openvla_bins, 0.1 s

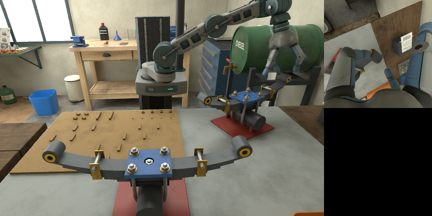R 539 -171 865, 27 93 25, 39 13 -91, 61, tips 0 -40 157, 124 0 138, 0 40 157, -124 0 138. Base. Camera 487, -2 -89 -46

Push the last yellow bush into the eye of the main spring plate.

128 132 130 128 128 128 97 128 128 128 128 128 128 128 128 128 128 128 128 128 128 128
